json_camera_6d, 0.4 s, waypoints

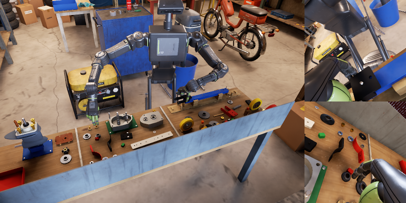R -368 123 1413, -1 77 64, 8 64 -77, 52, tips 15 14 124, 23 80 125, 6 80 125, -10 40 66, -22 39 60. L 245 -27 1612, 0 76 65, 37 60 -71, 45, tips 15 -16 124, 24 -76 126, 6 -76 125, -10 -43 56, -22 -41 51. Base. Camera 1089, 1 -77 -64
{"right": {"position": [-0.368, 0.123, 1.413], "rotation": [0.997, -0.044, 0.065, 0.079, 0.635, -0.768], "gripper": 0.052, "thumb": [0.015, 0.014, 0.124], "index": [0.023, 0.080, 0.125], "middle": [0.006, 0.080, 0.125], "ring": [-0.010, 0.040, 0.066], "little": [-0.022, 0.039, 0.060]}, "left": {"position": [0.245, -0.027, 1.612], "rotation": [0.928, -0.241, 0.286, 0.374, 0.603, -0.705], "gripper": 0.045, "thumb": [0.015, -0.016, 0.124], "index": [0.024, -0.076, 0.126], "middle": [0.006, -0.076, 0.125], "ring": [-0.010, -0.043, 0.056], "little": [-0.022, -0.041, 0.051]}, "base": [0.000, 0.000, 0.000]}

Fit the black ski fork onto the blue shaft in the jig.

{"right": {"position": [-0.368, 0.123, 1.413], "rotation": [0.997, -0.044, 0.065, 0.078, 0.635, -0.768], "gripper": 0.052, "thumb": [0.015, 0.013, 0.124], "index": [0.023, 0.080, 0.125], "middle": [0.006, 0.080, 0.125], "ring": [-0.010, 0.040, 0.066], "little": [-0.021, 0.039, 0.060]}, "left": {"position": [0.245, -0.019, 1.619], "rotation": [0.928, -0.240, 0.286, 0.374, 0.602, -0.705], "gripper": 0.031, "thumb": [0.017, -0.043, 0.118], "index": [0.023, -0.062, 0.123], "middle": [0.005, -0.064, 0.122], "ring": [-0.011, -0.042, 0.056], "little": [-0.021, -0.041, 0.052]}, "base": [0.000, 0.000, 0.000]}
